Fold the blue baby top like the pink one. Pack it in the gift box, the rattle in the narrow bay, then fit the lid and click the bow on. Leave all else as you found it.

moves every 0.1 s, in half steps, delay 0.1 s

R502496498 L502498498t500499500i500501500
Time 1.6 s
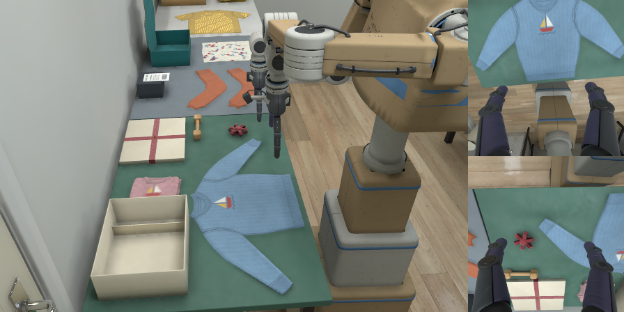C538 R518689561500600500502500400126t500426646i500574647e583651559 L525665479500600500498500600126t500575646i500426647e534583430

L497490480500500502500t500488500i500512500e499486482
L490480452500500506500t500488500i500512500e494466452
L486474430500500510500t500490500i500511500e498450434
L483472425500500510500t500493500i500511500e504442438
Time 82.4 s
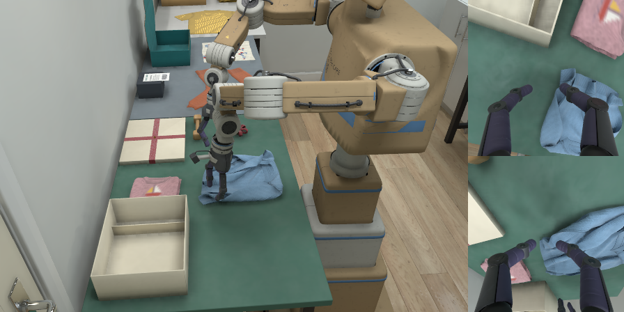C538 R480709537493597477596500471032t500475646i500524646e513612591 L481705470483598496457496590045t500531646i500469647e515608433

R532456569502534498500 L485512521498478498500
R532456569502534498500 L485510521500478498500
R530456567502532496500 L487510518500480498500
R532456567502532496500e530470557 L485510519500480498500
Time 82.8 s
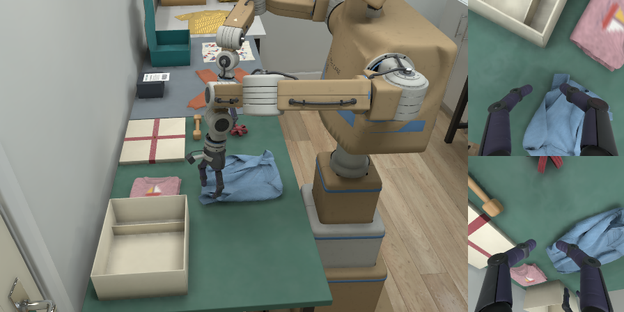C538 R486700552488597480586500449032t500475646i500524646e518606607 L477708475486599492444498583045t500531646i500469647e515612442

R532456567502532498500e534468555 L485512519500478498500
R526464553502526498500 L488508514500482498500
R513482526 L498502506
R504494504502504498500
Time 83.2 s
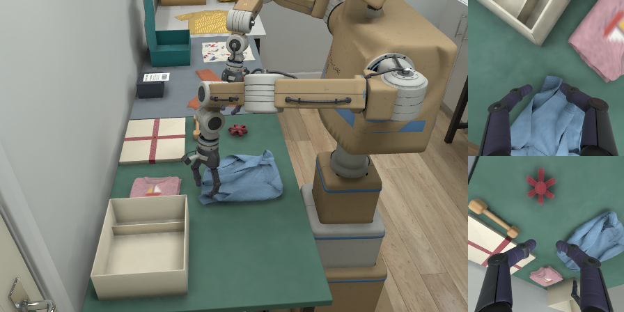C538 R492691566485598484572500431032t500475646i500524646e526600620 L474711479490599490432500573045t500531646i500469647e516617453

L502498496
hold
hold
hold
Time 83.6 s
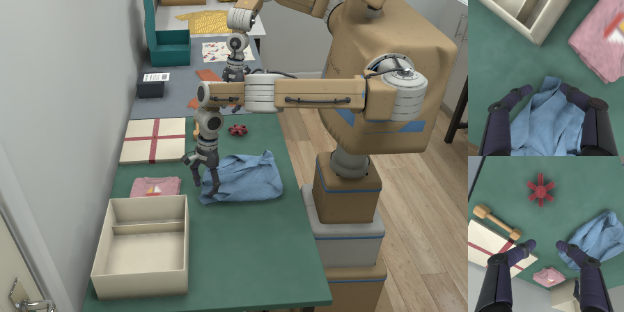C538 R492692566485598485572500430032t500475646i500524646e525600620 L474711479490599490432500573045t500531646i500469647e516617453

hold
R502496496 L506498494
R502496494
hold
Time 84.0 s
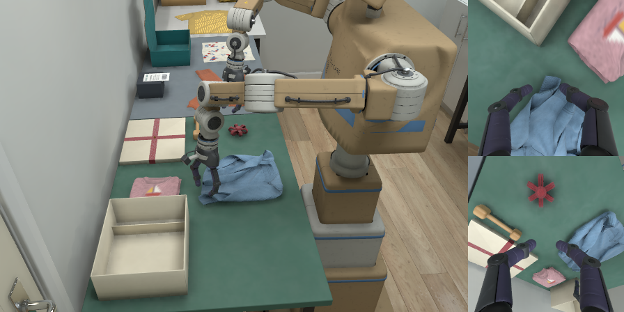C538 R492692566486598485572500430032t500475646i500524646e525600620 L474711479489599490432500573045t500531646i500469647e516617453

hold
L504496498
L502502500t500499500i500501500
L494528508500498506500t500493499i500510498
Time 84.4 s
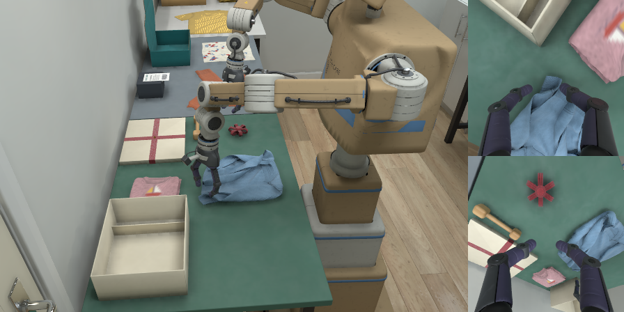C538 R492691566486598485572500430032t500475646i500524646e525600619 L474711479489599490432500573045t500531646i500469647e516617452

L488552514502498512500t500496500i500504500
L492546512502500510500t500492498i500512497
L498528504502500506500t500501500i500498500
L502518500i500497501
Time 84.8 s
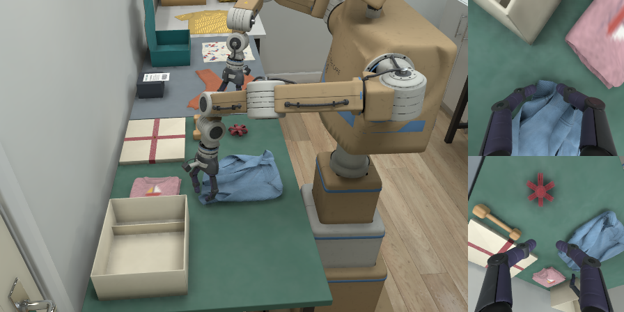C538 R492692566486598485572500430032t500475646i500524646e525600619 L472720482484598491432496573029t500524645i500479645e517623456

L504516496t500503501
L504518498
L504516498
L504508498
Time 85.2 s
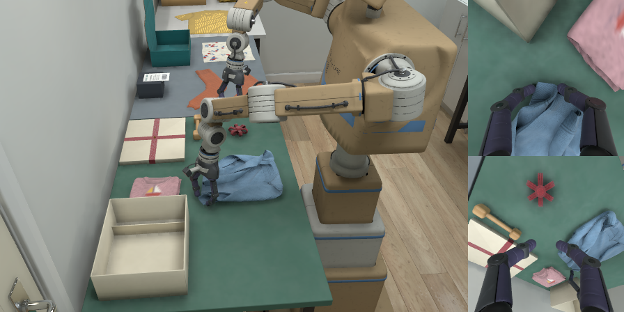C538 R492691566486598485572500430032t500475646i500524646e525600619 L471724482484598491431495573036t500527646i500474647e518626457

hold
hold
Lt500495500i500505500
L504500498
Lt500495500
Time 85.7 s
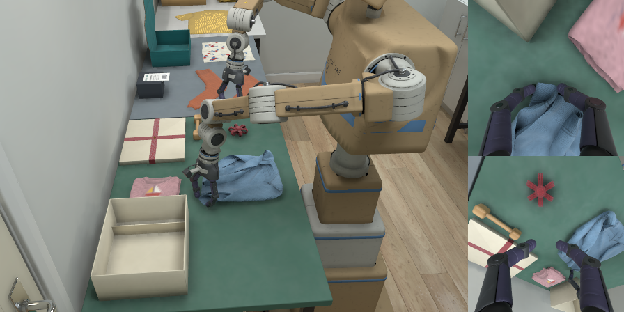C538 R492691566486598485572500430032t500475646i500524646e525600619 L472725482484598491431495573035t500526646i500474646e519627458

Lt500495500i500504500
Lt500495500i500504500
L502502498t500495500i500504500
Lt500495500i500504500
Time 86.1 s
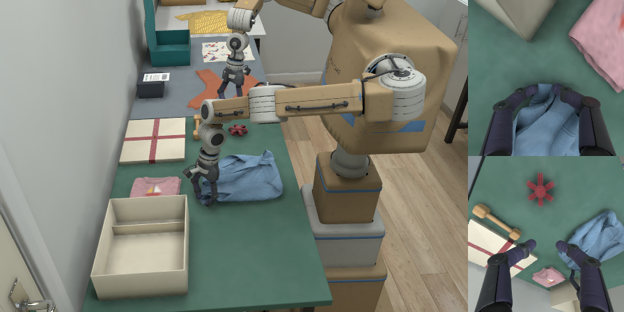C538 R492691566486598485572500430032t500475646i500524646e525600619 L472725482484598491431495573022t500518646i500479646e519627458

Lt500495500
Lt500495500i500503501
Lt500495500i500498501
L504502500t500495500
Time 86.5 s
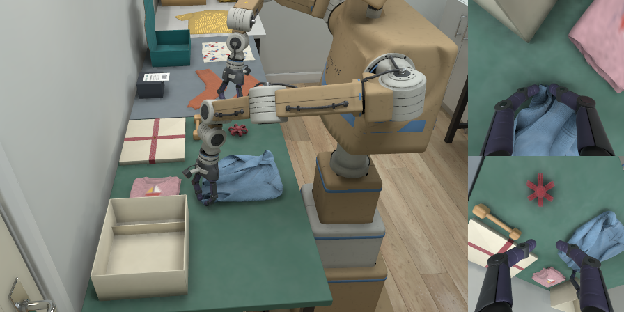C538 R492691566486598485572500430032t500475646i500524646e525600619 L471725481484598491431495573014t500512646i500481646e519627458

Lt500495500
Lt500495500
Lt500495500
Lt500495500
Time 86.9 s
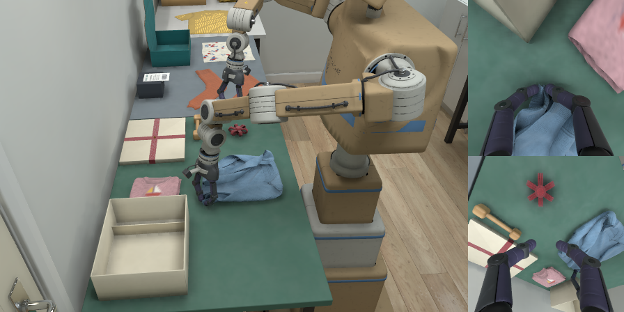C538 R492691566486598485572500430032t500475646i500524646e525600619 L471725481484598491431495573009t500506646i500481646e519628458

Lt500499499i500501500
Lt500496498i500507499
Lt500493496i500512497
Lt500489494i500518494
L504498500t500488493i500519492
L504496500i500519492
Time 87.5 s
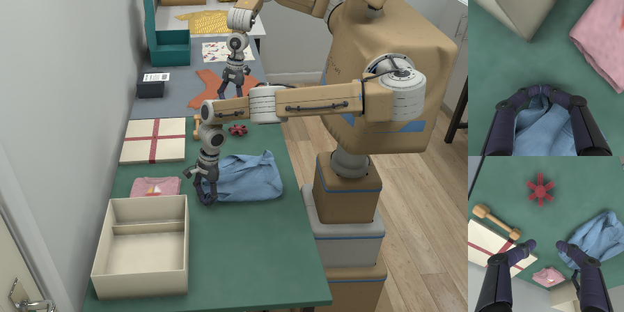C538 R492691566486598485572500430032t500475646i500524646e525600619 L471725481484598491431495573001t500501645i500484645e519628458

L504494498
L504492498
L504488498t500492496i500512496
L504484498t500496498i500507498
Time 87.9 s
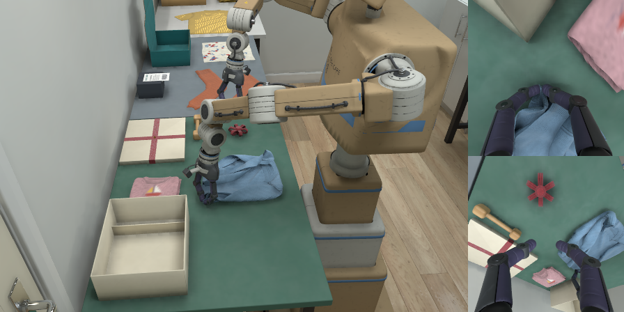C538 R492691566486598485572500430032t500475646i500524646e525600619 L471725482484598491431495573001t500501645i500484645e519627458

L504478496
L504472496i500507498
L504470498
L504480498
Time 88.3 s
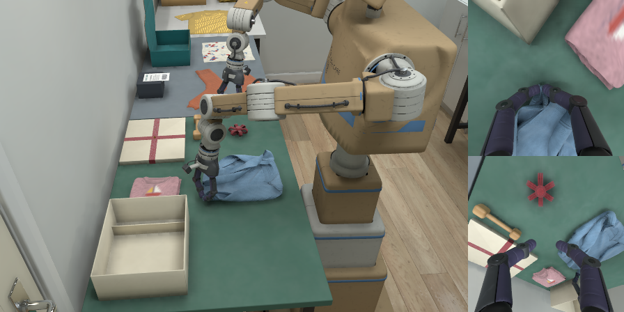C538 R492691566486598485572500430032t500475646i500524646e525600619 L471720482483598491431495573001t500502645i500484645e518624456

hold
hold
hold
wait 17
R502494504 L510480502500504502500
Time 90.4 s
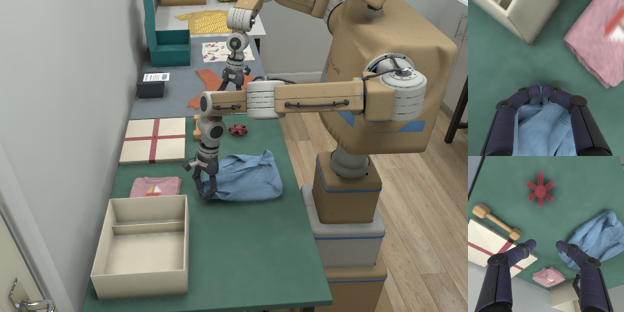C538 R492691566486598485572500430032t500475646i500524646e525600619 L471719482484598491431495573001t500502645i500484645e517622455

R502490512 L514464506500510504500
R502488514 L514458508502512506500
R502490514 L514458510502512506500
R502490514 L514458508502512506500
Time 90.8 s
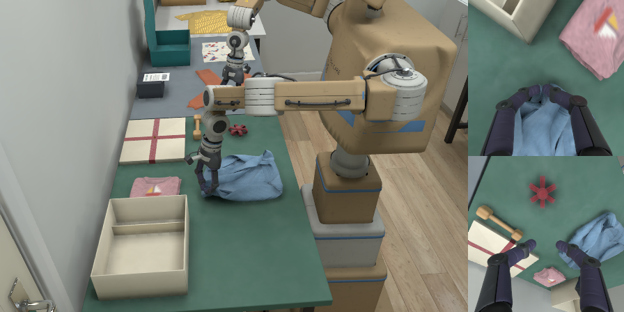C538 R492690568486598485572500430032t500475646i500524646e527599621 L473713483480598493436493576001t500502645i500484645e516617451

R502490514 L516458509502512504500
R504490514500506500500 L519462515504516506500
R508490514500512500500 L521466523506522508500
R510488514500516500500 L523466527506524508500
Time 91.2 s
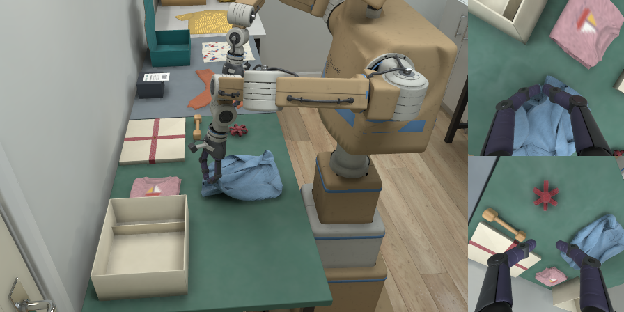C538 R492689571485598485571499429032t500475646i500524646e529599624 L476705486475597497444488582001t500502645i500484645e515611446

R510488514500516500500 L523468529506524508500
R510488514500516500500 L521466529506526510500
R508490512500516500500 L521470527506524508500
R508492510502514500500 L519482529508522506500e502484492
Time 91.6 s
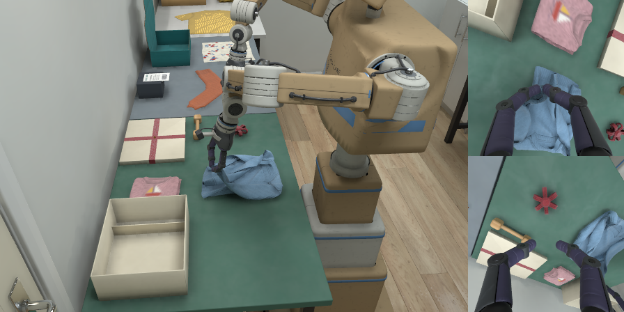C538 R494687575484598486562499422032t500475646i500524646e531598627 L480698493469595506461481590001t500502645i500484645e515606443

R508492508502514500500 L517494533510522506500e500498494
R506492508500514500500 L515500533510522504500e500504494
R506492508500514500500 L515500533508522504500e500508496
R508492508500514500500 L515500533508522504500
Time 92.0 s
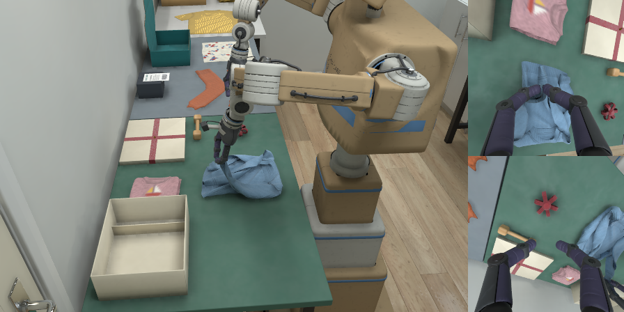C538 R495686577482598488553500415032t500475646i500524646e532597628 L483696500467593517477474594001t500502645i500484645e515605441

R506492508500514500500 L517500535510522504500
R506492506500514500500 L515500533510520504500
R508492506500514500500 L515500533508520504500
R508492508500514500500 L515500533508522504500
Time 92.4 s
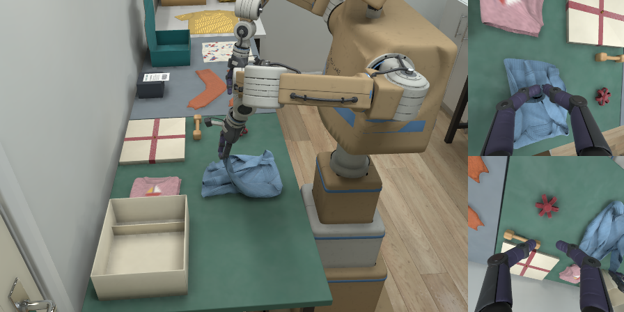C538 R496685579481598490544499410032t500475646i500524646e534597629 L486697508468591528493468595001t500502645i500484645e515607441

R506494508500514500500 L515502535510522504500
R508494506500514500500 L513510540512522504500
R510496506502514500500 L512516544512524502500
R510496506502516500500 L512520544510526502500t500494498i500508498
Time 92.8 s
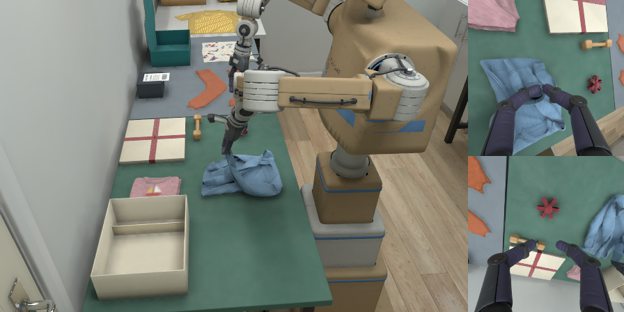C538 R497684581480598492534499406032t500475646i500524646e535597630 L489698517472588539509462592001t500502645i500484645e515610442

R510498506500516500500 L512522546510526502500t500493497i500510497
R510498506500516500500 L514522548512526500500t500491496i500513496
R510498506500514498500 L512518544512524500500t500489494i500516494
L509510526508514502500t500488493i500518493
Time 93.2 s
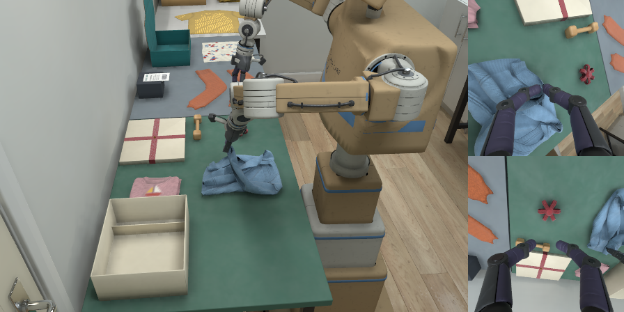C538 R499684583479598495523499403032t500475646i500524646e535597631 L491703528480584550526456586001t500502645i500484645e515616445

R504496498500504500500 L504502508t500486493i500520492
Lt500488494i500516494
Lt500493497i500510497
Lt500494497i500508498
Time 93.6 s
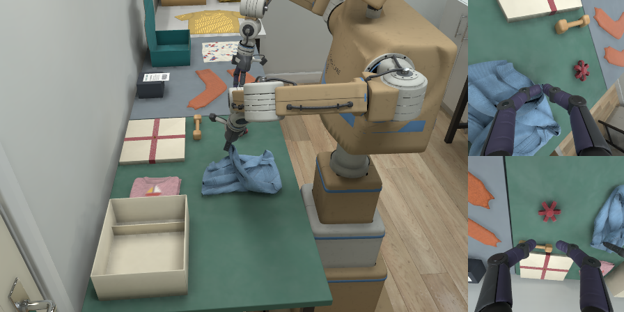C538 R499684583480598495519499402032t500475646i500524646e535597631 L492705532483583554532453582000t500501646i500485645e515619447

hold
hold
L500498498
Lt500493497
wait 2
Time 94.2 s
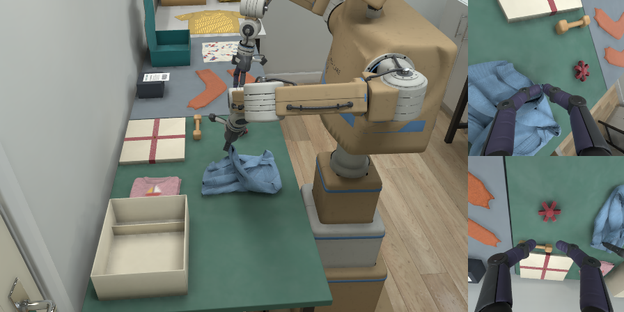C538 R499684583480598495519499402032t500475646i500524646e535597631 L492705532483583554532453582001t500502646i500484646e515619447

L510502508502506500500i500509497
L519506515504512498500
L521508521504514498500
L521510521504514500500
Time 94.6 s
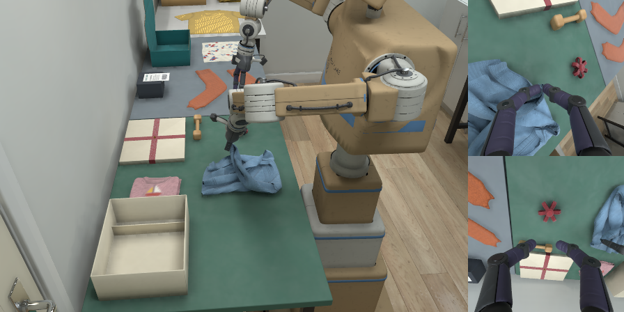C538 R499684583480598495519499402032t500475646i500524646e535597631 L494706534487582556536452580001t500502646i500484646e516620448

L519510521506514500500
L519508521506514500500
L519508519504514498500
L519510519504514498500
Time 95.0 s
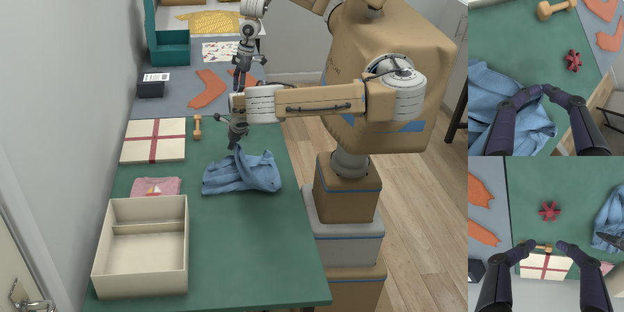C538 R499684583480598495519499402032t500475646i500524646e535597631 L498709539493580560544449574001t500502646i500484646e516623451

L517510521504514500500
L517508521504514500500
L517508521502514500500
L515508520502512500500
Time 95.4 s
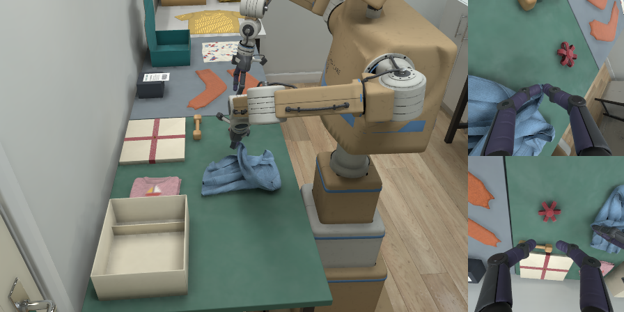C538 R499684583480598495519499402032t500475646i500524646e535597631 L501712544500579562551447568001t500502646i500484646e518626455

L510504512
hold
R502496498
hold
hold
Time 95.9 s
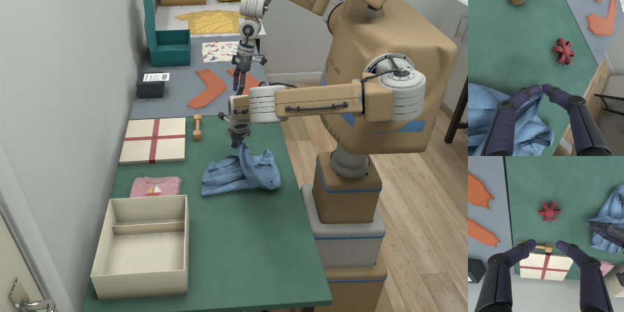C538 R499684583480598495519499402032t500475646i500524646e535597631 L503713546503578562553446565001t500502646i500484646e519627458

L488496492500492500500
L472496489498484500500
L465498485498480500500
L465498485498478502500
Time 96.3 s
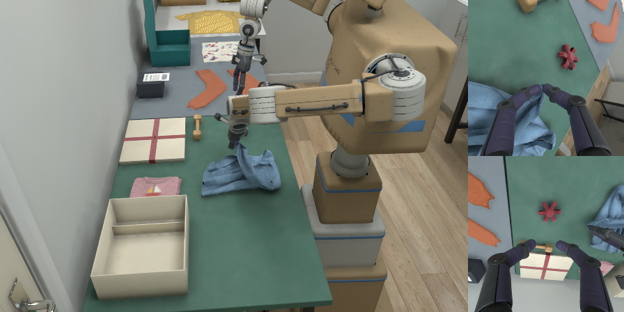C538 R499684583480598495519499402032t500475646i500524646e535597631 L498713545498579561548447570001t500502646i500484646e519627458

L465496485496478502500
L465496485496478502500
L467498481496476504500
L469500473494474504500
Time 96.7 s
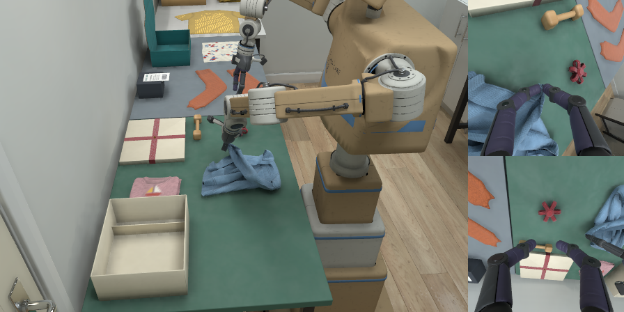C538 R499684583480598495519499402032t500475646i500524646e535597631 L490713542488580558537449578001t500501646i500484646e519627457

L469500469492474504500
L471500471492474504500
L471500473494474504500
L471500473494474504500
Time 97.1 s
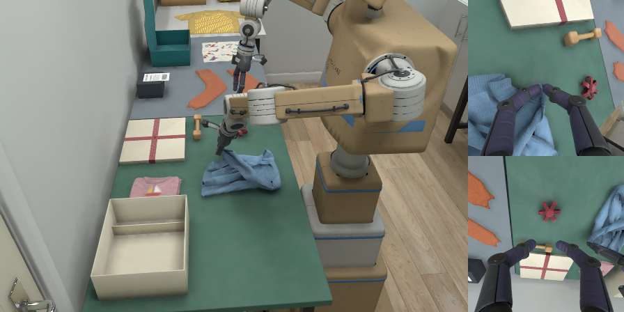C538 R499684583480598495519499402032t500475646i500524646e535597631 L483714536475582551522454586001t500501646i500484646e518627456

L477504471494478504500
L485506469492480502500
L489508466494482500500
L489508468494482498500
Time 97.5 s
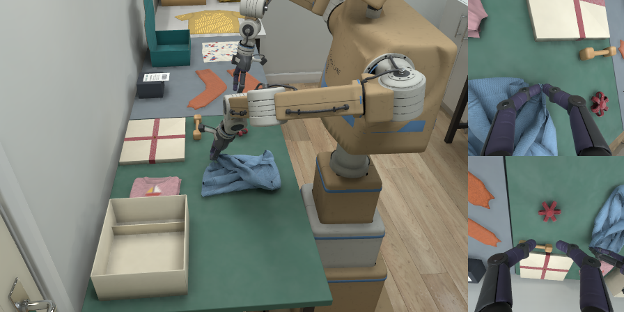C538 R499684583480598495519499402032t500475646i500524646e535597631 L477715530466584542508458591001t500501646i500484646e518627456

L489510466494482500500
L491508468494482500500
L495512468494484500500
L499514472494486498500
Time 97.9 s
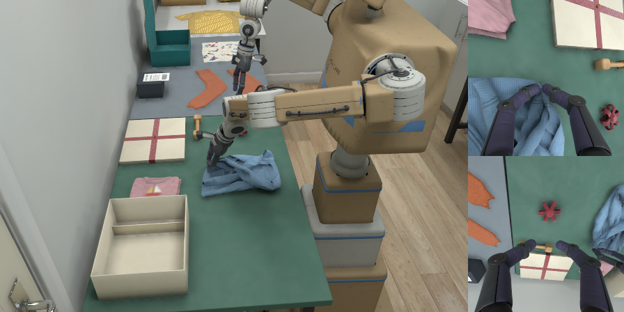C538 R499684583480598495519499402032t500475646i500524646e535597631 L475718524461586534496462592001t500501646i500484646e518628455

L503516474494486498500
L503516476496486500500
L503508484
hold
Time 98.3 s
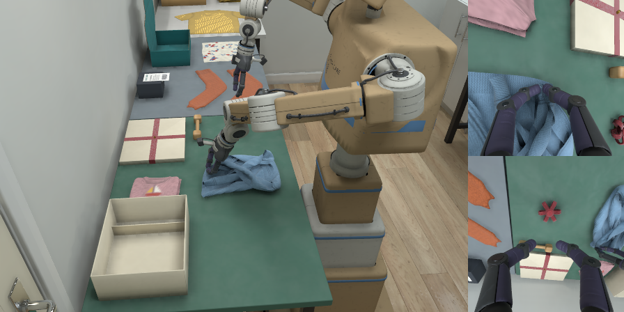C538 R499684583480598495519499402032t500475646i500524646e535597631 L474722518459587527487465593001t500501646i500484646e519630455

hold
L502498498
hold
Lt500496497i500508497
Lt500506500i500502499
Lt500518500i500495500
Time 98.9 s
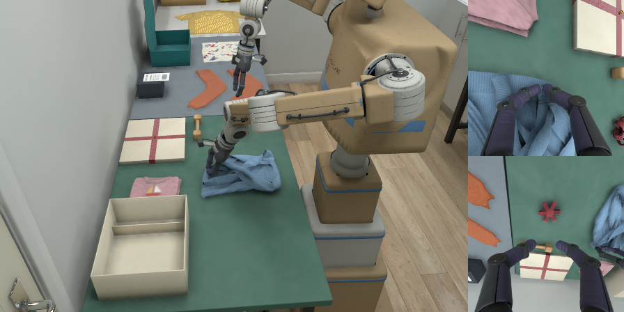C538 R499684583480598495519499402032t500475646i500524646e535597631 L475722518459587527487465593001t500502646i500484646e519630455

Lt500519500i500492501
Lt500515500
hold
hold
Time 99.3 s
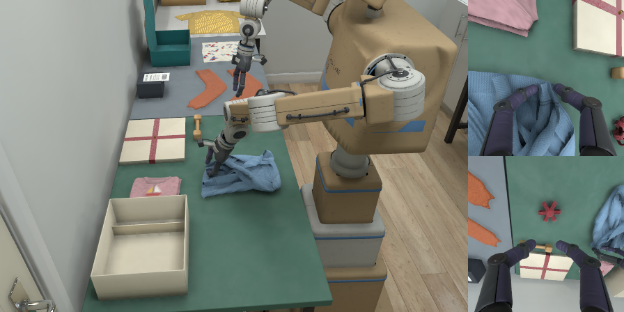C538 R499684583480598495519499402032t500475646i500524646e535597631 L475722518459587527487465593027t500522646i500478646e519630455

hold
L504490494
L506476490
L506466486
L505464484
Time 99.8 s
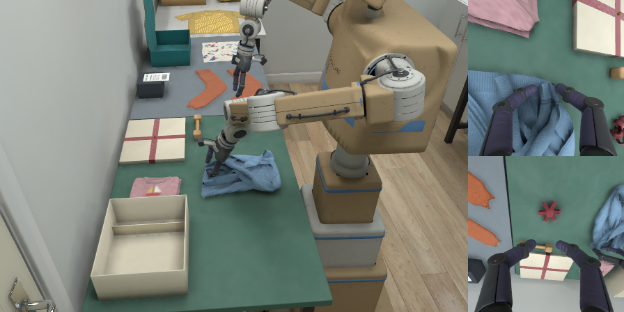C538 R499684583480598495519499402032t500475646i500524646e535597631 L475720517459587527487465593030t500524646i500477647e518629453

L505464484
L506464486
L515462471498502498500
L528460449496504494500
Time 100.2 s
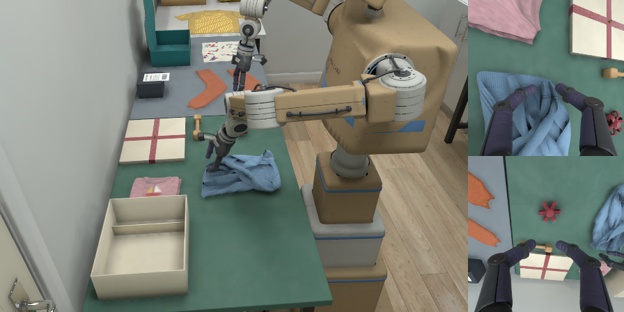C538 R499684583480598495519499402032t500475646i500524646e535597631 L476713514459587527487465593030t500524646i500477647e516624449

L538456431496506492500
L541456427496506490500
L541456425496506490500e504454436
L541458425494506490500
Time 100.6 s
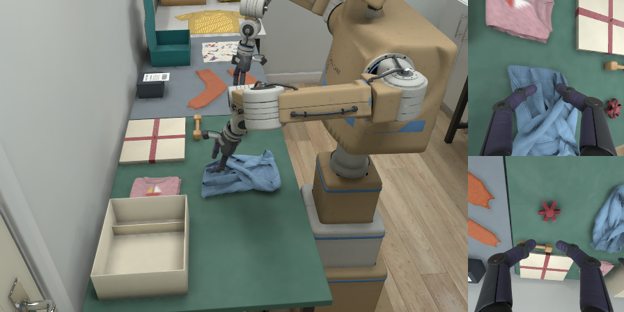C538 R499684583480598495519499402032t500475646i500524646e535597631 L482704502463589526489468594030t500524646i500477647e515616435

L541458425494506488500
L541458427494506488500
L534464441
L517482471498502496500
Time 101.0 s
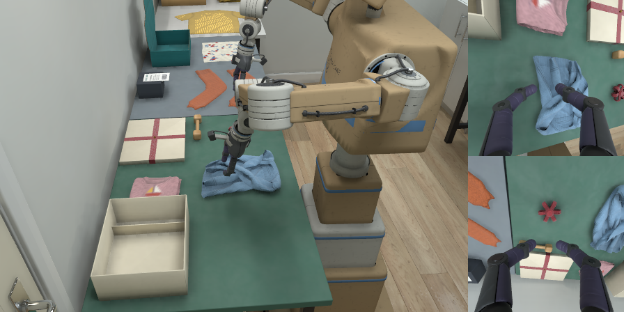C538 R499684583480598495519499402032t500475646i500524646e535597631 L491695486470592524491472596030t500524646i500477647e517606421

hold
hold
hold
R517510471496502498500 L522504505498504496500
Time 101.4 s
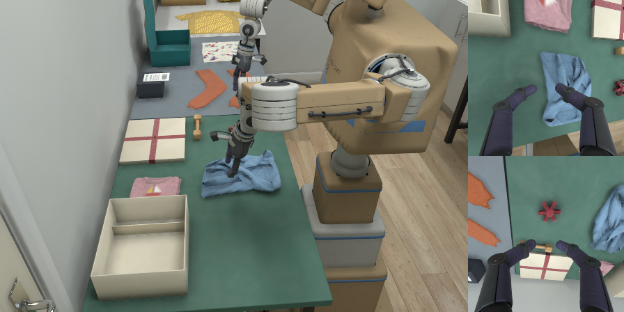C538 R499684583480598495519499402032t500475646i500524646e535597631 L493693483472593523492473596030t500524646i500477647e519605418

R530522443492504496500e471506469 L540510511498506496500
R536528431490506496500 L548514512500506496500
R536528429490506496500 L550514512500506494500
R536528429488506496500 L550514512500506494500
